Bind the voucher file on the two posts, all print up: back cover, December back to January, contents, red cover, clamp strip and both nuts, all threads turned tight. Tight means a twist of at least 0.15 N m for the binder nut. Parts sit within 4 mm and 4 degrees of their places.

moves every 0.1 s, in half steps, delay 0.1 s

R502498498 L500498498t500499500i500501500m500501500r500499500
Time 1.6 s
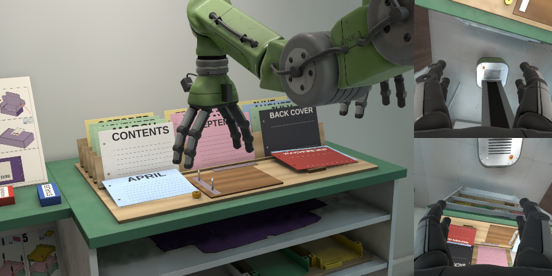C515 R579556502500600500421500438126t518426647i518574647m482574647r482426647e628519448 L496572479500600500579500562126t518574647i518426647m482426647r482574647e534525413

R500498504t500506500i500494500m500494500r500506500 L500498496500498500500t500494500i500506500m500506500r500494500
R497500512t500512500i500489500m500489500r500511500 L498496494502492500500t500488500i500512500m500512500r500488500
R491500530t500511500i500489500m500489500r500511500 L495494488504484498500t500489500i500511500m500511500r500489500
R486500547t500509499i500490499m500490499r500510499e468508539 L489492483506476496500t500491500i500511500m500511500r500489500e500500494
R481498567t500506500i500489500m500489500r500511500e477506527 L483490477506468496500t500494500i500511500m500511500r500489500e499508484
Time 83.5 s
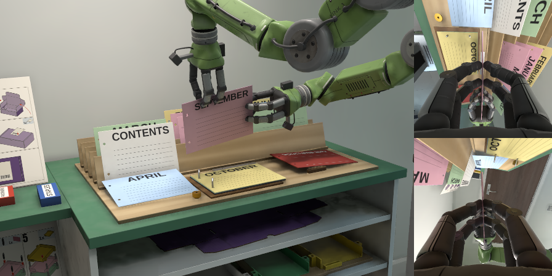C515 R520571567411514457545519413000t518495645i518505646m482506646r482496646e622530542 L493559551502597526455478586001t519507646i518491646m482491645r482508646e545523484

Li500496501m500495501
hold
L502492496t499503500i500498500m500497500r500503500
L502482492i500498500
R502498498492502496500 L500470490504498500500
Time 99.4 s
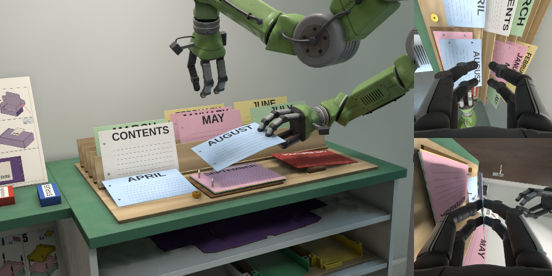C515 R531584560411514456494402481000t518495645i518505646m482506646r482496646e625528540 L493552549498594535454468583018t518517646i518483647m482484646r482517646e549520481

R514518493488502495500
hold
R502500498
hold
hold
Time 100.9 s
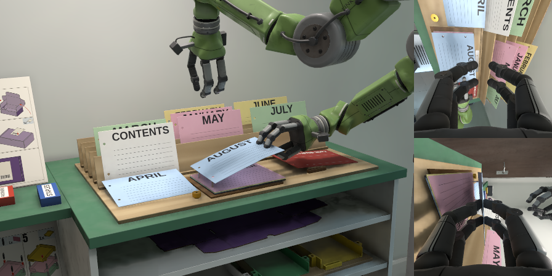C515 R529591554411517458485401493000t519495645i518505646m482506646r482496646e624529539 L493552549498594535454468583018t518517646i518483647m482484646r482517646e549520481

R502508500
R502508500
R502506500
R502506498
hold
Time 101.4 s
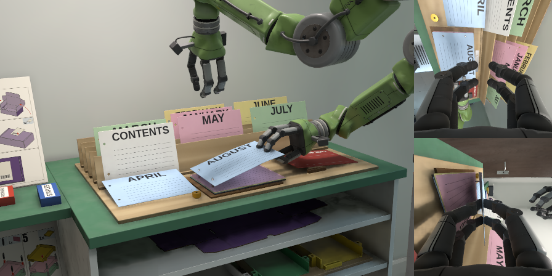C515 R529594554411517458485401493000t519495645i518505646m482506646r482496646e623530540 L493552549498594535454468583018t518517646i518483647m482484646r482517646e549520481

hold
hold
Rt500515491i500475484m500475485r500525485 L508502508
R502500500t500501500i500499500m500499500r500501500 L517506523496500500500
R502502500t500499500i500501500m500501500r500499500 L530510543492500500500
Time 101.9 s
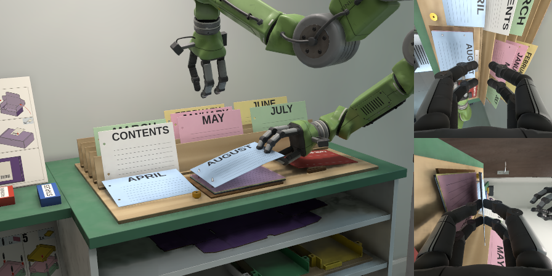C515 R529594554411517458485401493000t518494645i518505646m482506646r482496646e623530540 L494552551498594535454468583018t518517646i518483647m482484646r482517646e549520481

R502504500t500499500i500501500m500501500r500499500 L543514564490502500500
Rt500499499i500501499m500501499r500499499 L554520579486502499500
Rt500498499i500502499m500501499r500498499 L560522587484500499500
R502500498502500496500t500491500i500509499m500508499r500489499 L562522591486500497500
R504498498504500490500t500490501i500509500m500508500r500489500 L564522591486502497500
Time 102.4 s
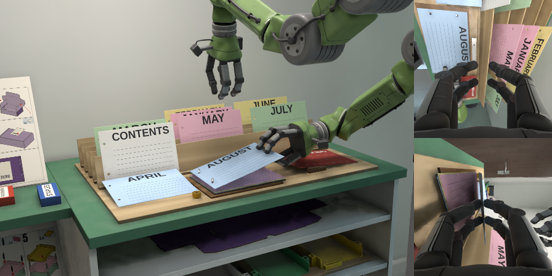C515 R529595555411517458485401493001t518492645i518508646m482509646r482493646e622530541 L504557567498597524455478586018t518517646i518483647m482484646r482517646e544520490

R504496498509500482500t500494501i500507501r500492501 L564522589486502497500
R506496500511500479500 L562522589486502499500
R514496505509500480500 L562522591486500499500
R522496509507500486500 L562522591486500497500
R529492517504498496500 L562522593486500497500
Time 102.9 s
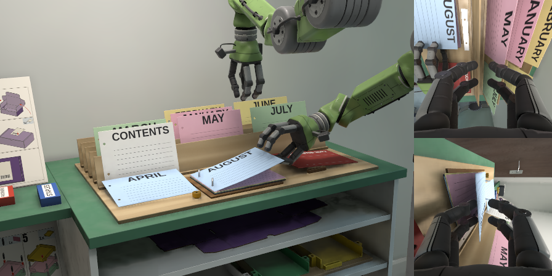C515 R531595555415533460470406486018t518483646i518517646m482517646r482482647e626526537 L521564592500600509455492589018t518517646i518483647m482484646r482517646e542517511

R529482525506498506500 L560522591486502497500
R514458535509496518500 L554522585488502497500
R498436542515494527500 L548518574490500498500
R488426545517492531500 L536512552494500498500
R486430539515492529500 L523506531496500500500
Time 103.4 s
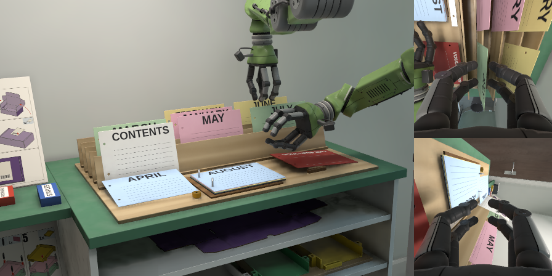C515 R535585564412526460482404477018t518483646i518517647m482517646r482482647e628525538 L535569614502600496456505590018t518517646i518483647m482484646r482517646e544507538

R489446529511494523500 L508504510
R493466518507496514500 L502498502
R498482506
hold
hold
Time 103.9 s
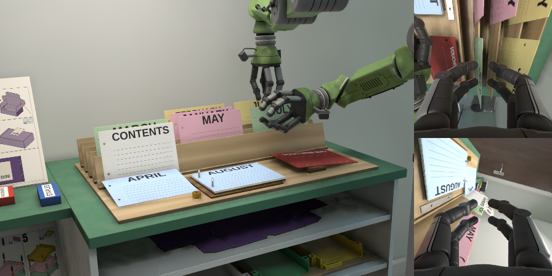C515 R533575570411517458497405470018t518483646i518517647m482517646r482482647e626525542 L537570617502600495456506590018t518517646i518483647m482484646r482517646e545504543

R500500498
hold
hold
L498498496
R498500496
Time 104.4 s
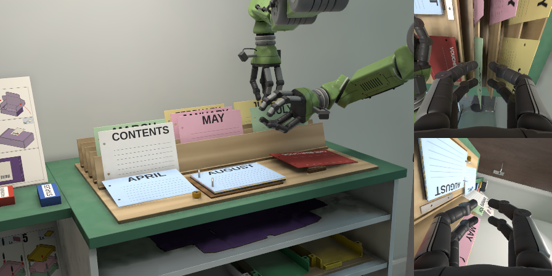C515 R533575570411517458497405470018t518483646i518517647m482517646r482482647e626525542 L537570617502600495456506590018t518517646i518483647m482484646r482517646e545504543

L498498496
hold
hold
hold
R500498498504500502500t500499500i500501500m500501500 L500506496
R500498498506500504500 L502516494
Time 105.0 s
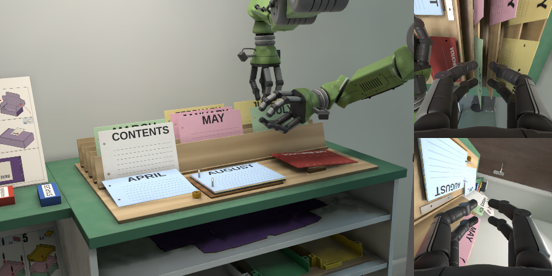C515 R532575570411517458497405470018t518483646i518517647m482517646r482482647e626525542 L537570617502600495456506590018t518517646i518483647m482484646r482517646e544504543

R500498498510498506500 L504528492
R500496500516496507500 L504534490t500498500i500503500m500502500r500498500
R500494500522496509500 L502530492t500496500i500505500m500504500r500496500
R500494500525496511500 L502522492t500496500
R500494500527496513500 L502510496t500496500i500505500m500504500r500496500
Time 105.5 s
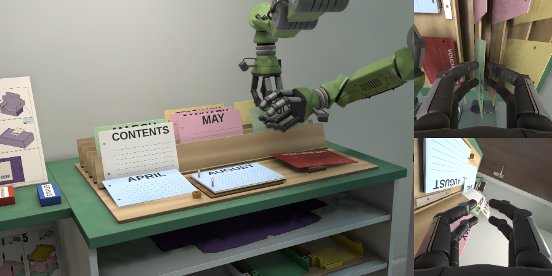C515 R532575570411516458504410457019t518482646i518518647m482518646r482482647e626525542 L537577616502600495456506590012t518514646i518486647m482486646r482514646e545507542

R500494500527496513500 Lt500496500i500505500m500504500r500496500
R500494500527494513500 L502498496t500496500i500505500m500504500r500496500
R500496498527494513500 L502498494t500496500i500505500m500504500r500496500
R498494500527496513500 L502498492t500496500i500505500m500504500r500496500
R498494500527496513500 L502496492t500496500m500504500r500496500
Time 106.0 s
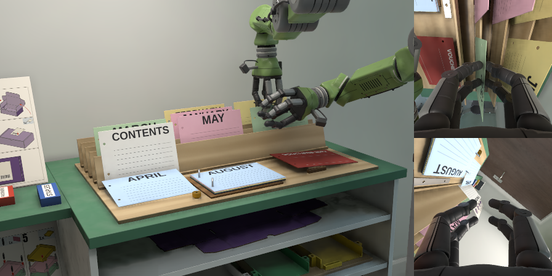C515 R532574571411516458515422439020t518482646i518518647m482518646r482482647e627527541 L538578615502600495456505590001t518509646i518492647m482491646r482510646e545508542

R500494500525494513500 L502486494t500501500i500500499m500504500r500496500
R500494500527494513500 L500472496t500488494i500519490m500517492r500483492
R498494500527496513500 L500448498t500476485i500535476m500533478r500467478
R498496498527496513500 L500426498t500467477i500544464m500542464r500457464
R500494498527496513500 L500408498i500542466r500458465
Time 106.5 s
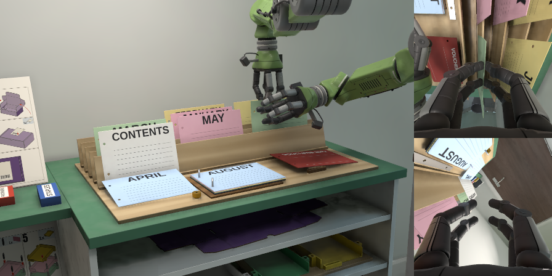C515 R532573571411515458527443422020t518482646i518518647m482518646r482482647e627528541 L538571614502600495456505590000t518507646i518496645m482495645r482506646e545507540

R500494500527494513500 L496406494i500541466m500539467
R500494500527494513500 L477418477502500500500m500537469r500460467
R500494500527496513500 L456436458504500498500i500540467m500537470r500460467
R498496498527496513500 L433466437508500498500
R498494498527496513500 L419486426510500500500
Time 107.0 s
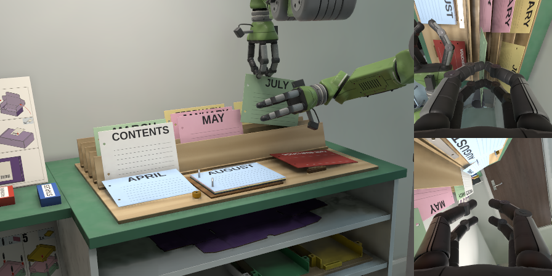C515 R532571572411515458536468413020t518482646i518518647m482518646r482482647e627529541 L532551609503600498456503590000t518507646i518497645m482498643r482505645e543501536

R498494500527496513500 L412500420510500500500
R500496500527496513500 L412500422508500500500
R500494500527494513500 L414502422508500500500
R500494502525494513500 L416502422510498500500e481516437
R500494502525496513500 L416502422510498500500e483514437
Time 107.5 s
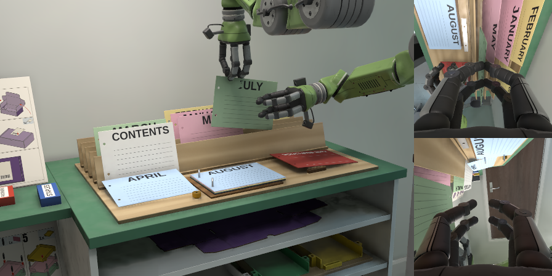C515 R531570572411514457543494410020t518482646i518518647m482518646r482482647e627530541 L511551590503600508456494590000t518507646i518497645m482498643r482506646e537508518

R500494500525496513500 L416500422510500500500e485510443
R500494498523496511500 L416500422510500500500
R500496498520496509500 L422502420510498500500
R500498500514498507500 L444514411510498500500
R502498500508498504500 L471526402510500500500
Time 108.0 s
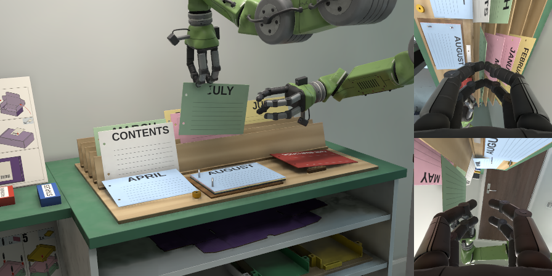C515 R531569573411514456545516412020t518482646i518518647m482518646r482482647e627531541 L489551571503598518455485588000t518507646i518497645m482498643r482506646e534511502

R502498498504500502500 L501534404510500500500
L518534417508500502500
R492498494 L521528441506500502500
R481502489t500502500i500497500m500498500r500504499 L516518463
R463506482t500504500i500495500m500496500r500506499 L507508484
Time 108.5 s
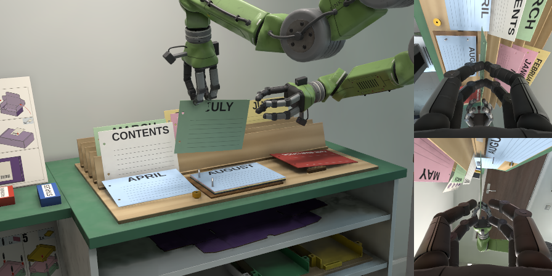C515 R530569572411514457545519413020t518482646i518518647m482518646r482482647e627531541 L490558551502597526455478586000t518507646i518497645m482498643r482506646e544518485

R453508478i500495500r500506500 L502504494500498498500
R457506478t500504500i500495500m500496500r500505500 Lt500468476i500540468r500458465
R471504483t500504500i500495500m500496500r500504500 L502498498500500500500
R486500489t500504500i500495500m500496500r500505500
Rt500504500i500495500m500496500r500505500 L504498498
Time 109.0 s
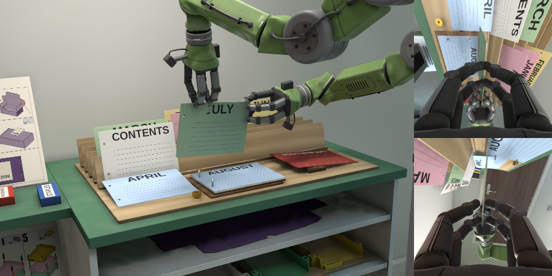C515 R520571568411514456546519413007t518488646i518511647m482513646r482490647e623531542 L490560550502596526454477586000t518506646i518496645m482498643r482506646e546519484

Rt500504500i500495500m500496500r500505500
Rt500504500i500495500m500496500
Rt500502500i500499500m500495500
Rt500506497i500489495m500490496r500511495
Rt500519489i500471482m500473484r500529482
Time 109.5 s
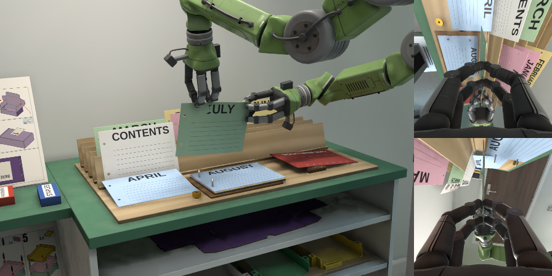C515 R520571567411514457545519413000t518492647i518507647m482508647r482494647e622531542 L491560550502596526455477586000t518506646i518496645m482498643r482506646e545519484

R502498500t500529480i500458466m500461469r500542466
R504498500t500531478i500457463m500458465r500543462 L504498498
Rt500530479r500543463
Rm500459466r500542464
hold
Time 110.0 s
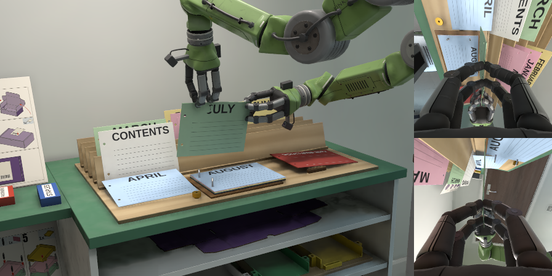C515 R520571567411514457545519413000t518495645i518505646m482506645r482496646e622531542 L491560550502596526455477586000t518506646i518496645m482498643r482506646e546519484

Lt500482490i500523487m500521487r500475485
Lt501500500i500501500m500501500r500499500
Lt500501500i500499500m500499500r500501500
Lt500501500i500499500m500499500
Lt500501499i500499499m500499499r500500499
Lt500501499i500498499m500498500r500501499
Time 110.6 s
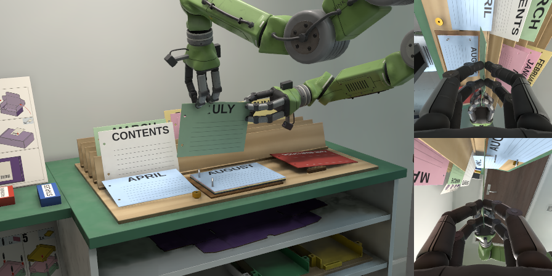C515 R520571567411514457545519413000t518495645i518505646m482506645r482496646e622531542 L491560550502596526455477586000t518509647i518494646m482496644r482509647e546519484

Lt500505499i500491500m500493501r500505499
Lt500505500m500492502r500505500
Li500494501m500493502r500505500
Lt500501501i500497501m500495502r500503501
Lr500501501
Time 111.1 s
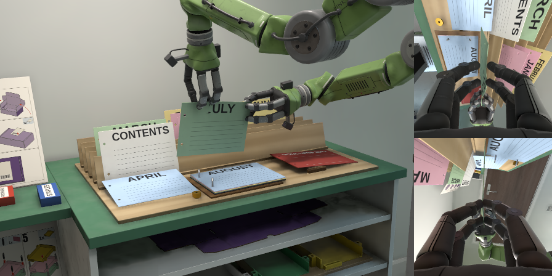C515 R520571568411514457545519413000t518495645i518505646m482506645r482496646e623531542 L491560550502596526455477586012t518515646i518486646m482488645r482514646e546519484

Re500498502 Lm500498501e496514504
hold
hold
L502494498t500502500i500498500m500497500r500502500
L502484494r500503500
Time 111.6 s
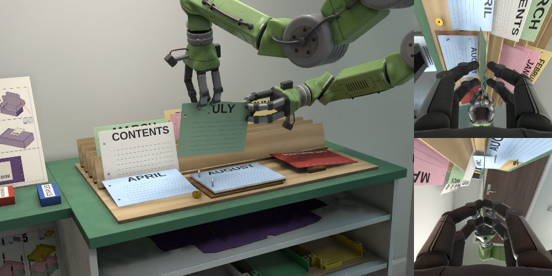C515 R520571568411514457545519413000t518495645i518505646m482506645r482496646e622530542 L491560550502596526455477586013t518515647i518485646m482486646r482515647e545521484

R502498498492500498500 L504472492504500502500i500498500m500498500
R502498498479504489500 L508464494510498504500r500501500
R502498498455508478500 L512464499512498507500
R502500498428512464500 L514476503512498505500
R502500498408514458500 L512488503510498502500
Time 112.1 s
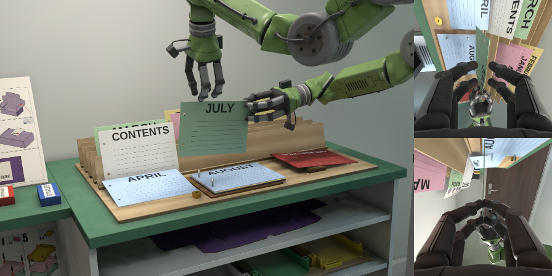C515 R520571568411514457544502410000t518495645i518505646m482506645r482496646e622530542 L492553549499595531454472584017t518517647i518483647m482483647r482517647e547520482

R502498498402514453500
R502498498402514453500
R502500500410514458500e492476510
R504504498430512467500
R510508492457506480500
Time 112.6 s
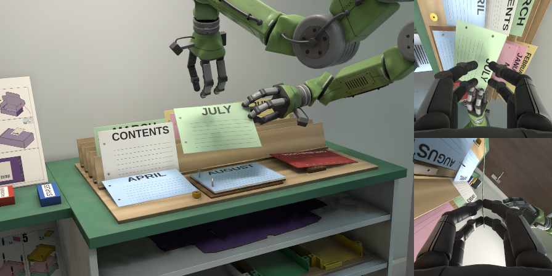C515 R520571567411514457517422440000t518495645i518505646m482506645r482496646e621526544 L493552550498594535454468583018t518517647i518483647m482483647r482517647e549520480

R521524485475504487500
R529534481477504489500
R535544478473504487500
R539548476469504484500
R539548474469504484500
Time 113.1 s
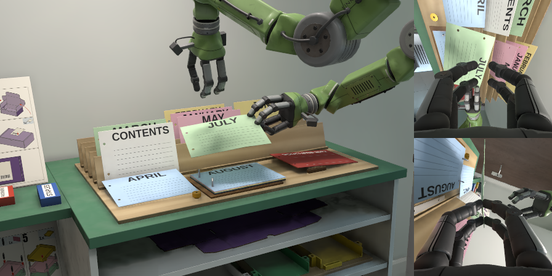C515 R525578564411514457502406466000t518495645i518505646m482506645r482496646e622526543 L493552549498594535454468583018t518517647i518483647m482483647r482517647e549520480

R537546474469506484500e517522487
R535542478473504487500e515522487
R527532483478504491500
R516518491486502495500
R508510492
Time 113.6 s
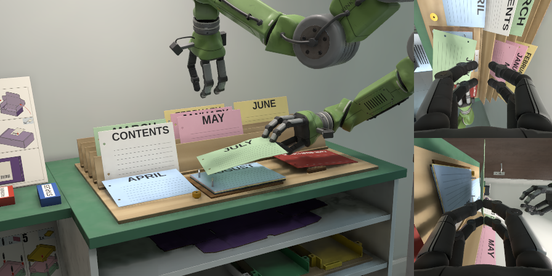C515 R534589559411514457489401491000t518495645i518505646m482506645r482496646e626530540 L493552550498593535454468583018t518517647i518483647m482483647r482517647e549521481

hold
hold
hold
R500498504500496500500
R497498512500492500500
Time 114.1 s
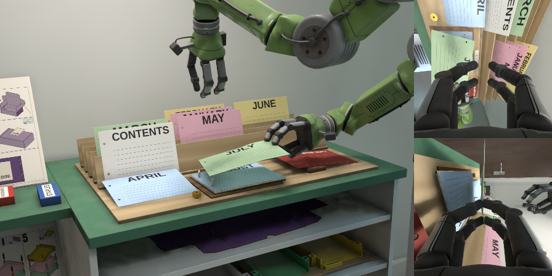C515 R535590558411513456488401494000t518495645i518505646m482506645r482496646e626530540 L493552550498594535454468583018t518517647i518483647m482483647r482517647e549521481

R493498524500486500500
R490500532500480498500
R488498537500476498500
R490498536500476500500
R493498526502482500500
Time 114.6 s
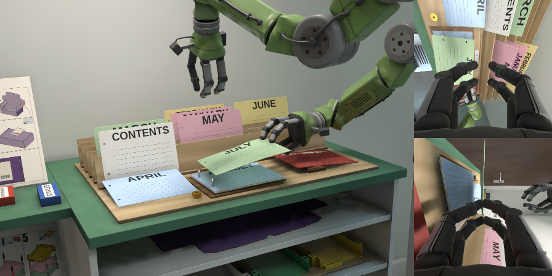C515 R532590565419513443489401493000t518495645i518505646m482506645r482496646e617528554 L493552550498594535454468583018t518517647i518483647m482483647r482517647e549521481

R495496516502488500500
Re496506508
hold
hold
hold
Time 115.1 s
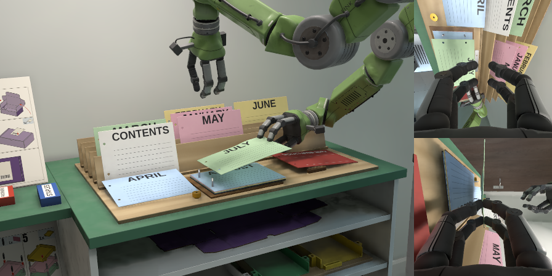C515 R532590568423514437489401491000t518495645i518505646m482506645r482496646e612527562 L493552550498594535454468583018t518517647i518483647m482483647r482517647e549521480

R490496496502500496500e500504490
R480496493504500492500e503508478
R477494489504498490500e501510474
R481496487504498490500
R488502491
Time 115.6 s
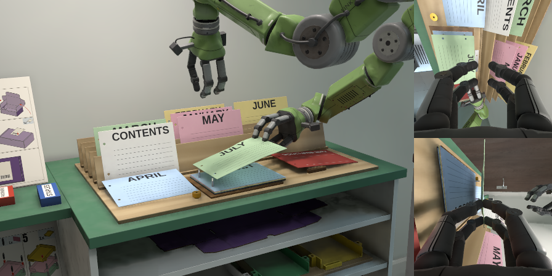C515 R528590567424519437485402489000t518495645i518505646m482506645r482496646e612528559 L493552550498594535454468583018t518517647i518483647m482483647r482517647e549521481

R496510496
R502512500
R502510500
R502508500
R502506500
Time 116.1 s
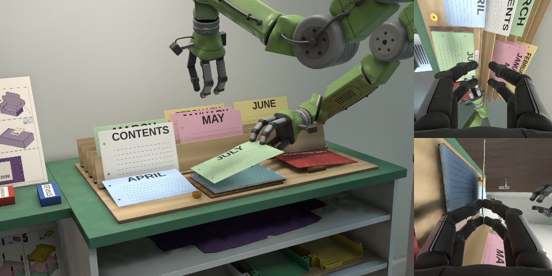C515 R527592566425521437483402488000t518495645i518505646m482506645r482496646e610528560 L493552550498594535454468583018t518517647i518483647m482483647r482517647e549521481

R502506500
R504506498
hold
hold
hold
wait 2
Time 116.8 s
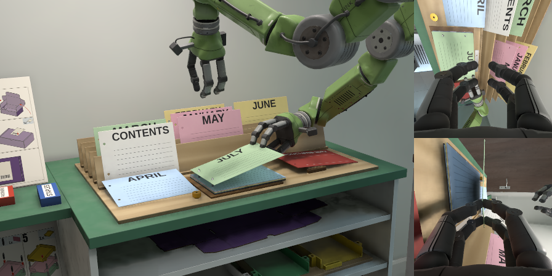C515 R527594566425521437483402488000t518495645i518505646m482506645r482496646e608527562 L493552550498594535454468583018t518517647i518483647m482483647r482517647e549521481

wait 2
Rt500516491i500475485m500476486r500525485 L506502510
Rt500499500i500499500m500499500r500501500 L511504527498500502500
R502500498i500501500m500501500r500499500 L522510551
R502502498t500499500i500501500m500501500r500499500 L530514574498500500500
R502502498t500499499i500501499m500501499r500499499 L538518592498500498500
Rt500498499i500502499m500501499r500498499 L539518602496500498500
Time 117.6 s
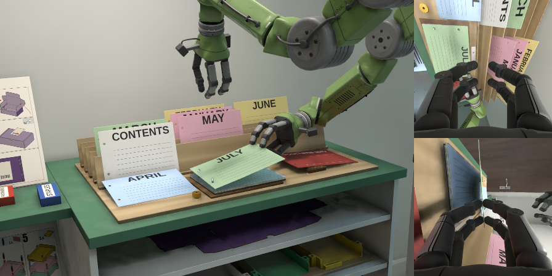C515 R527594566425521437483402488000t518492646i518507647m482509646r482494647e608527562 L496554557497594534454469583018t518517647i518483647m482483647r482517647e546522484

R502500498502500496500t500491500i500510500m500508500r500489500 L541520604
R504498498504500492500t500491501 L543520604498500500500
R504496498507500486500t500495502m500506501 L543520604498500500500
R506496498509500480500t500499501 L543518604498498500500
R508496500509500480500i500501500r500499500 L543518604
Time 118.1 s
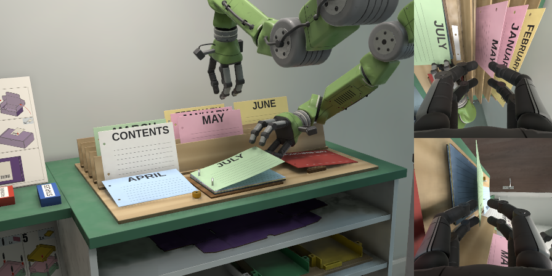C515 R527595566426527438477404485017t518483646i518516646m482516646r482484646e610528559 L506560586499595530454473585018t518517647i518483647m482483647r482517647e540522501

R514496503509500482500 L541518606500500500500
R524496509 L541520606498500498500
R531494514502500498500 L541520606
R527480513504498508500 L541520606498498500500
R518462509507498518500 L541518604498500500500
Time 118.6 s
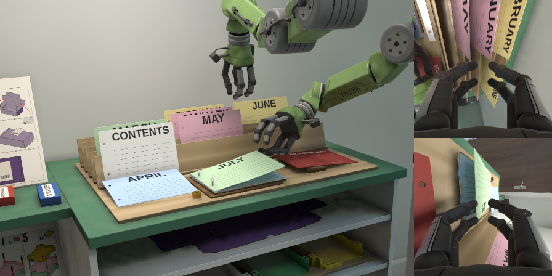C515 R531594568430539440466408480018t518483647i518517646m482517646r482483646e615529554 L516565613499596527453476585018t518517647i518483647m482483647r482517647e539517523

R508446504511496527500 L539516596498500500500
R502436500513496531500 L534514584
R498436498513496531500 L523510561
R498446498511496527500 L514504537502498498500
R498460498507496520500 L505502514
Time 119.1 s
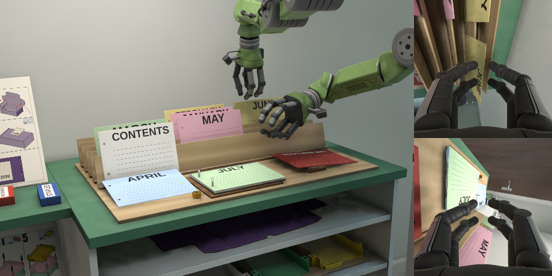C515 R533581570424529441487405470018t518483647i518517646m482517646r482483646e621530549 L525570637499597524453478586018t518517647i518483647m482483647r482517647e540504545

R498474498503498512500
R498488498502498506500
L500496498
hold
hold
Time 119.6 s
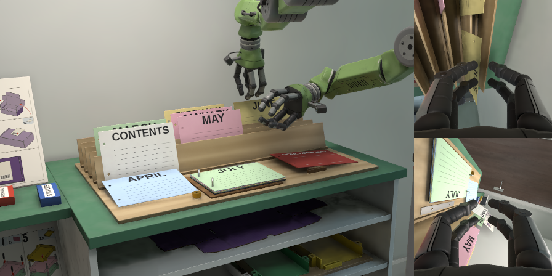C515 R532575570423524441497406466018t518483647i518517646m482517646r482483646e622530549 L526571639500597525452478585018t518517647i518483647m482483647r482517647e540502547

hold
hold
hold
L500496494
hold
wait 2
